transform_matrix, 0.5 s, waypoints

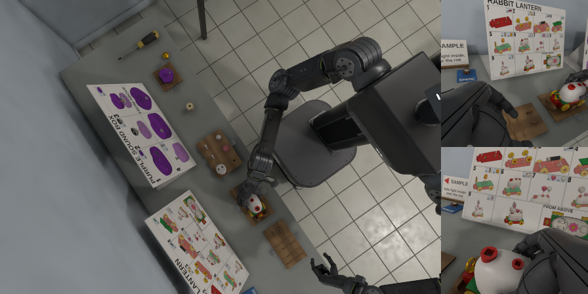R 511 -4 833, 1 58 -81, 100 -2 1, 54, tips 14 7 104, 18 73 106, 3 73 105, -11 72 102, -24 67 92. L 435 286 927, -24 -72 -65, -97 14 20, 21, tips 13 -16 105, 13 -63 106, 5 -36 62, -9 -34 55, -18 -33 50. Base. Camera 559 -168 2058, -5 -7 -100, -82 57 1
right matrix: 0.010 1.000 0.014 0.511 0.813 -0.016 0.582 -0.004 0.582 0.005 -0.813 0.833; gripper: 0.054; thumb: 0.014 0.007 0.104; index: 0.018 0.073 0.106; middle: 0.003 0.073 0.105; ring: -0.011 0.072 0.102; little: -0.024 0.067 0.092
left matrix: 0.056 -0.969 -0.240 0.435 -0.682 0.138 -0.718 0.286 0.729 0.204 -0.653 0.927; gripper: 0.021; thumb: 0.013 -0.016 0.105; index: 0.013 -0.063 0.106; middle: 0.005 -0.036 0.062; ring: -0.009 -0.034 0.055; little: -0.018 -0.033 0.050
base: 0.000 0.000 0.000

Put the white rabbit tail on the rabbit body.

right matrix: 0.010 1.000 0.014 0.510 0.813 -0.016 0.582 -0.031 0.582 0.006 -0.813 0.918; gripper: 0.067; thumb: 0.013 -0.001 0.104; index: 0.018 0.080 0.106; middle: 0.003 0.079 0.105; ring: -0.011 0.079 0.102; little: -0.023 0.080 0.090
left matrix: 0.056 -0.969 -0.240 0.435 -0.682 0.138 -0.718 0.286 0.729 0.204 -0.654 0.927; thumb: 0.013 -0.015 0.105; index: 0.013 -0.062 0.105; little: -0.017 -0.033 0.050
